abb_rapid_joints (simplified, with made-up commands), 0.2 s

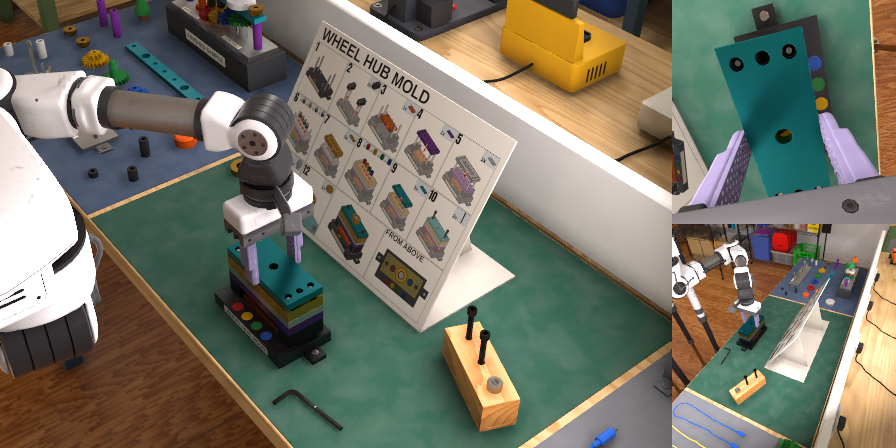R joints -80 95 82 133 82 91 37, 580 75 984, 1 -1 -100, -100 1 -1, 58. Torso joints 673. Base. Camera 56 -748 1861, 47 61 -64, 79 -61 0
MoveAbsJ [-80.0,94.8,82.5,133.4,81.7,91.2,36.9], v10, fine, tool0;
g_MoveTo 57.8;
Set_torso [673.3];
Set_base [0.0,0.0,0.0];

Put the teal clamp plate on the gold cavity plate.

g_MoveTo 70.8;
Set_base [0.0,-0.2,0.0];
